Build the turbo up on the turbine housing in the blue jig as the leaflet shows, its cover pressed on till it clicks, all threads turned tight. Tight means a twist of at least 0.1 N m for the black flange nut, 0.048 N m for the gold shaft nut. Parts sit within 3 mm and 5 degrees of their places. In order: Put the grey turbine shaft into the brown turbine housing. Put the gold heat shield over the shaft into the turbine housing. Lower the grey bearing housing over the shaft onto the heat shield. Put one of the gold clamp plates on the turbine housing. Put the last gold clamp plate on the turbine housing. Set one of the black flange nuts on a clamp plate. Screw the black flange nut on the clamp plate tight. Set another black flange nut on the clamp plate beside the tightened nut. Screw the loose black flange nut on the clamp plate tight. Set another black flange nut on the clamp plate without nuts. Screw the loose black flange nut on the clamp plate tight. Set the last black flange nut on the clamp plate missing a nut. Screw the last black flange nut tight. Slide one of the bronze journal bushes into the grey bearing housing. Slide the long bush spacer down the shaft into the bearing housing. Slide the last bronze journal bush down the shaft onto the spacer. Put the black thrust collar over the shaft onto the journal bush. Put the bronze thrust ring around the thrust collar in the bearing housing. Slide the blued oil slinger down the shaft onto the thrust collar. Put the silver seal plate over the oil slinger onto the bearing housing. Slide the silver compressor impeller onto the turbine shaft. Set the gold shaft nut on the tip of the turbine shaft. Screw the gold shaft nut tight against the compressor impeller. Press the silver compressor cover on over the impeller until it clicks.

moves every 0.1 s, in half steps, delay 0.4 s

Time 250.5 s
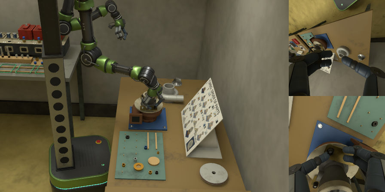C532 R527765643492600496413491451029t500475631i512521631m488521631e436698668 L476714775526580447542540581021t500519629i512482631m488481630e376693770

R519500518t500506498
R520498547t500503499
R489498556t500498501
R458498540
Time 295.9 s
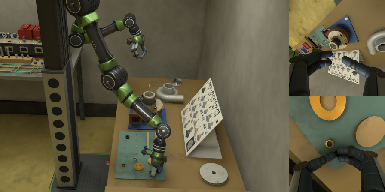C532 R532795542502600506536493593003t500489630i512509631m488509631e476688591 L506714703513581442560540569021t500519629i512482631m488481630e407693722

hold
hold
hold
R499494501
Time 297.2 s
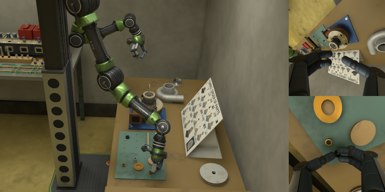C532 R531789545502600506533493594003t500489629i512509631m488510631e469691595 L506714703513581442560540569021t500519629i512482631m488481630e407693722

R469452640501442499500
R469454640501442499500
R469454640503442500500
R468454642501442501500
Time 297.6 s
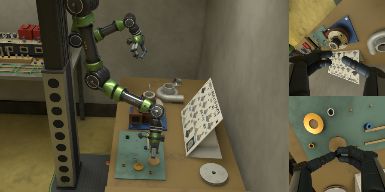C532 R527780564500600506506493600003t500489629i512509631m488510631e451697607 L506714703513581442560540569021t500519629i512482631m488481630e407693722

R469454643501442501500
R469454643503442500500
R471454642503442500500
R469454640503442500500
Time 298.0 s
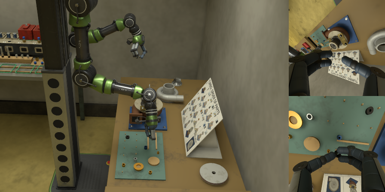C532 R523771588499600506472494596003t500489629i512509631m488510631e435698613 L506714703513581442560540569021t500519629i512482631m488481630e408693722

R469454640503442500500
R471458636503444500500
R476468621503450500500
R480482595501460501500
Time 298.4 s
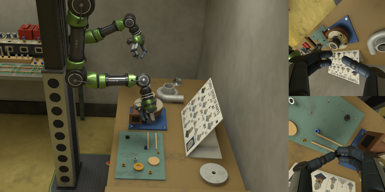C532 R518763613496600505441494581003t500489629i512509631m488510631e425697610 L506714703513581442560540569021t500519629i512482631m488481630e408693722

R486496562501474501500
R493504534
hold
R498504504
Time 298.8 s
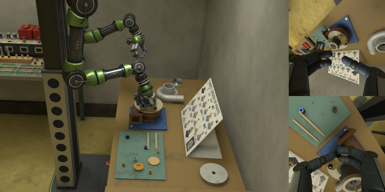C532 R513756635495600504418494557003t500489629i512509631m488510631e424697605 L506714703513581442560540569021t500519629i512482631m488481630e408693722

R499502501503500500500
hold
R499500499
hold
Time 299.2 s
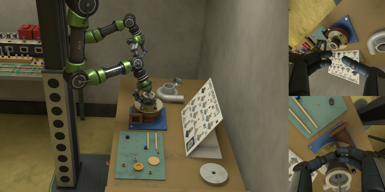C532 R512756644494600503412493548003t500489629i512509631m488510631e426697605 L506714703513580442560540569021t500519629i512482631m488481630e408693722

R500502497
R501506499499500499500
R503514497
R504522496
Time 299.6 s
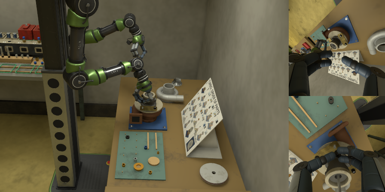C532 R512756644494600504412492547003t500489629i512509631m488510631e426697605 L506714703513581442560540569021t500519629i512482631m488481630e408693722

R504528496
R503530497
R501528499
R500522500499500499500
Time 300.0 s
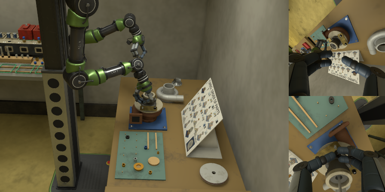C532 R512757644494600504412493548003t500489629i512509631m488510631e426697605 L506714703513581442560540569021t500519629i512482631m488481630e408693722

R500514500
R499508501
hold
R499502499
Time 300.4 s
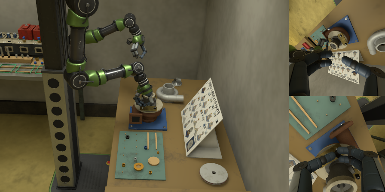C532 R513762643494600504412493547003t500489629i512509631m488510631e427697605 L506714703513581442560540569021t500519629i512482631m488481630e408693722

R499500499
hold
hold
Ri500500499m500499499
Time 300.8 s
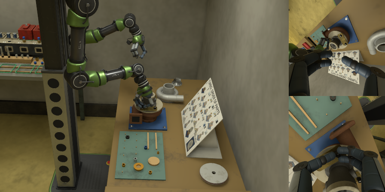C532 R513765643495600503412494548003t500489629i512509631m488510631e427697605 L506714703513581442560540569021t500519629i512482631m488481630e408693722

Rt500496500i500505500m500504500
Rt500491500i500510500m500509500
Rt500490500i500511500m500510500
Rm500509500
Rm500505500
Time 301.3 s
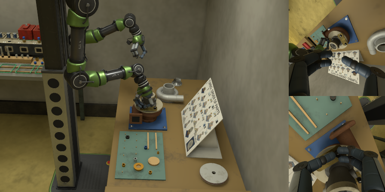C532 R513765643495600503412494548004t500489629i512509630m488510631e427697605 L506714703513580442560540569021t500519629i512482631m488481630e408693722

Rm500502500
hold
hold
hold
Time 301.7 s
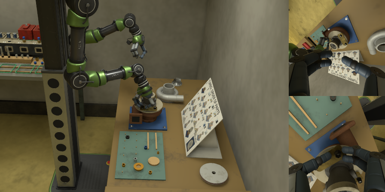C532 R513765643495600503412494548024t500479629i512520630m488520631e427697605 L506714703513581442560540569021t500519629i512482631m488481630e408693722

R498498513501500501500
R494498535501500504500
R486498541
R474498527
R472500505
R483498491
R495500483
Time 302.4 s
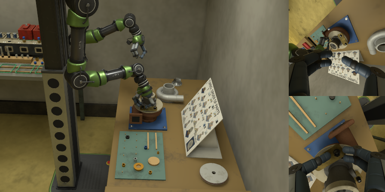C532 R513765645494600503412493548026t500478629i512521630m488521631e428697606 L506714703513581442560540569021t500519629i512482631m488481630e408693722

R495500477
R490500474
R484500474t500503500
R478502479t500504499
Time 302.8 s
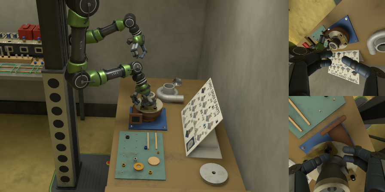C532 R510764649493600504412492547028t500476630i512521630m488521631e428697605 L506714703513580442560540569021t500519629i512482631m488481630e408693722

R475502488t500506498
R478500491t500507498
R485500484t500508498
R509500486t500507498
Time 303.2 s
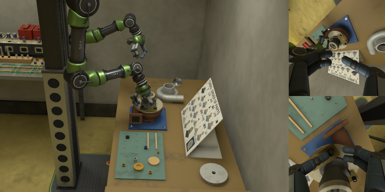C532 R510764645493600504412492547030t500474631i512521630m488521631e426697604 L506715703513580442560540569021t500519629i512482631m488481630e407693722

R541500497t500504498
R549500523t500498500
R527500549
R494500552t500496501
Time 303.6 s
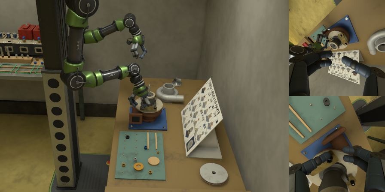C532 R506764642493600504412492548025t500478630i512521630m488521631e423696602 L506714702513581442560540569021t500519629i512482631m488481630e408693722

R475498529
R473498500
R486498485
R496500481
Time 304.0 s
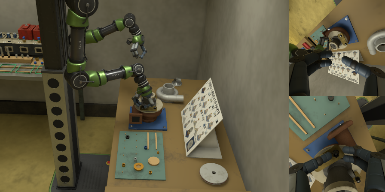C532 R512765645492600504412492548024t500480629i512521630m488521631e428697606 L506714703513581442560540569021t500519629i512482631m488481630e407693722

R497500476t500502500
R491500473
R483500472
R477502478t500504498
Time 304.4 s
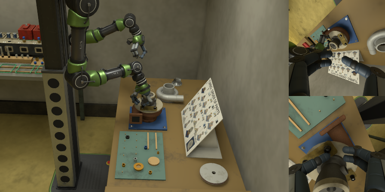C532 R509764649493600504412492547027t500477630i512521630m488521631e428697605 L506714703513580442560540569021t500519629i512482631m488481630e408693722

R472502488
R478500491t500507497
R486500485
R510500485t500506498
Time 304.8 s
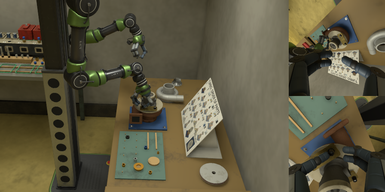C532 R510764645493600504412492547029t500475631i512521630m488521631e426697604 L506715703513580442560540569021t500519629i512482631m488481630e408693722

R541500497
R549500523t500499501
R527500549t500497501
R494498552
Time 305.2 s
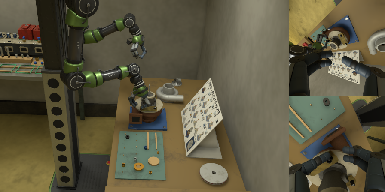C532 R506765642493600504412492548025t500478629i512521630m488521631e423696602 L506714702513581442560540569021t500519629i512482631m488481630e408693722

R473498530
R474498502
R486500485
R498500480
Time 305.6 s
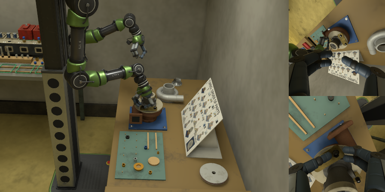C532 R512765645492600504412492548024t500480629i512521630m488521631e428697606 L506714703513581442560540569021t500519629i512482631m488481630e408693722

R498500474
R491500470
R483502470
R477502478t500503499
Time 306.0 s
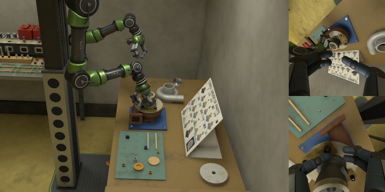C532 R509764649493600504412492547027t500477630i512521630m488521631e428697605 L506714703513580442560540569021t500519629i512482631m488481630e408693722

R472502488
R478500491t500506498
R486498485
R510498485t500506498
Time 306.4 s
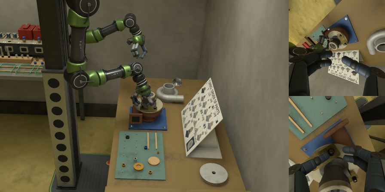C532 R510764645493600504412492547029t500475630i512521630m488521631e426697604 L506715703513580442560540569021t500519629i512482631m488481630e408693722

R541500497
R549500523t500499500
R527500549t500498501
R494500552
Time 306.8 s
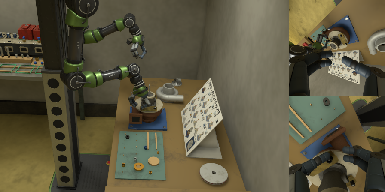C532 R506765642493600504412492548026t500478629i512521630m488521631e423696602 L506714702513581442560540569021t500519629i512482631m488481630e408693722

R472498529
R473500500t500499500
R486498485
R498500480
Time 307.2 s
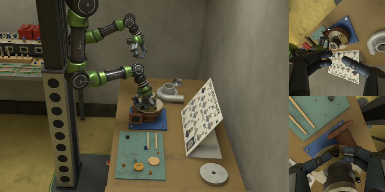C532 R512765645492600504412492548024t500479629i512521630m488521631e428697606 L506714703513581442560540569021t500519629i512482631m488481630e408693722

R497500473
R491500470
R483500472
R477502478t500503499
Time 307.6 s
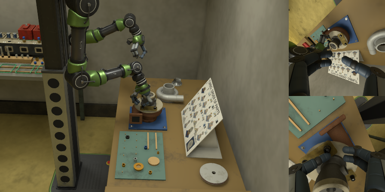C532 R509765649493600504412492547026t500478630i512521630m488521631e428697605 L506714703513580442560540569021t500519629i512482631m488481630e408693722

R474502489t500505499
R478500491t500506498
R488498484t500506498
R508498485t500506498
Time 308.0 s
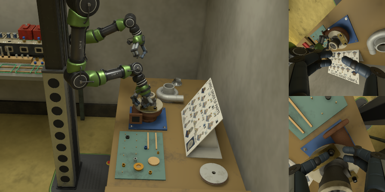C532 R510765645493600504412492547029t500474630i512521630m488521631e426697604 L506715703513580442560540569021t500519629i512482631m488481630e408693722

R533500497
R541500509t500499500
R529500508t500498501
hold
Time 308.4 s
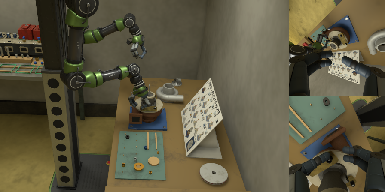C532 R506765642493600504412492548026t500478629i512521630m488521631e423696602 L506714702513581442560540569021t500519629i512482631m488481630e408693722

hold
Rt500499500
hold
R499498514
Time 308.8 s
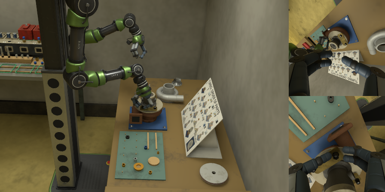C532 R512765643493600504412492548024t500479629i512521630m488521631e427697605 L506714703513580442560540569021t500519629i512482631m488481630e408693722

R502500537
R494500544
R479500528
R473500506
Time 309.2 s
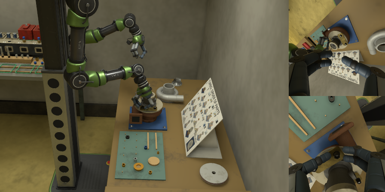C532 R512765643493600504412492548026t500478629i512521630m488521631e427697605 L506714703513581442560540569021t500519629i512482631m488481630e408693722

R483498491
R495498483
R497500476
R491500473t500502499
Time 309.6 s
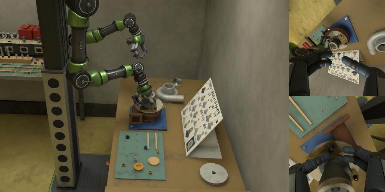C532 R511765648493600503412492547026t500478629i512521630m488521631e429697606 L506714703513581442560540569021t500519629i512482631m488481630e408693722

R484500474t500503499
R477502481t500504499
R474502489t500505499
R478500491t500506498
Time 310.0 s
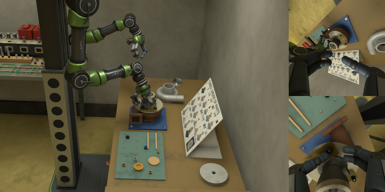C532 R510765647493600504412492547028t500476630i512521630m488521631e428697605 L506715703513580442560540569021t500519629i512482631m488481630e408693722

R486500485t500507498
R509500486
R541500497
R547498522t500499500
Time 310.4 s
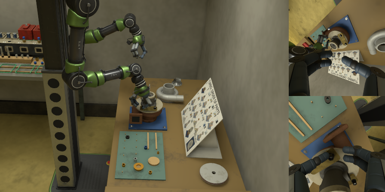C532 R508765643493600504412492548029t500474631i512521630m488521631e425697603 L506714703513581442560540569021t500519629i512482631m488481630e407693722

R527498549t500497501
R494500552
R475500529
R474500502
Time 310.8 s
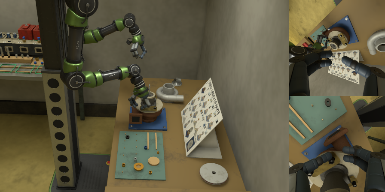C532 R508765642493600504412492548023t500481629i512521630m488521631e424697603 L506714703513580442560540569021t500519629i512482631m488481630e408693722

R486498485
R496498481
R497500476t500501499
R491500470
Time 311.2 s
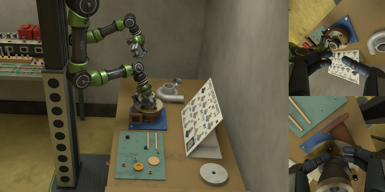C532 R511765649493600503412492548025t500478630i512521630m488521631e429697606 L506715703513581442560540569021t500519629i512482631m488481630e408693722

R483502472t500502499
R477502478t500504499
R474502489t500505498
R478500491t500506498
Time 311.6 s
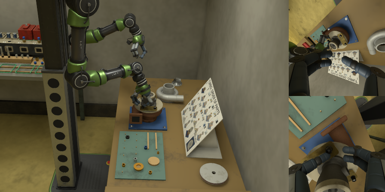C532 R510765648493600504412492547028t500476630i512521630m488521631e428697605 L506715703513580442560540569021t500519629i512482631m488481630e408693722

R486498485t500507498
R510498485t500506498
R543500496
R549500523t500499500
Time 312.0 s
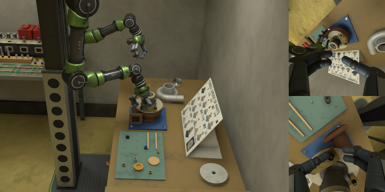C532 R508765643493600504412492547029t500474631i512521630m488521631e425697603 L506714702513581442560540569021t500519629i512482631m488481630e407693722

R525500550t500497501
R494500552
R475498529
R473498500
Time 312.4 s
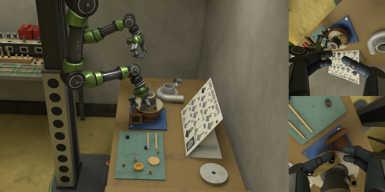C532 R508765642493600504412492548023t500481628i512521630m488521631e424697603 L506714703513580442560540569021t500519629i512482631m488481630e408693722

R486498485
R496500481
R497500476
R491500473t500502499
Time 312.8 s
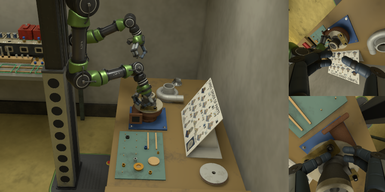C532 R511765649493600503412492548025t500478629i512521630m488521631e430697606 L506715703513581442560540569021t500519629i512482631m488481630e408693722

R483502472
R477502478t500504499
R472502488
R478500491t500506498
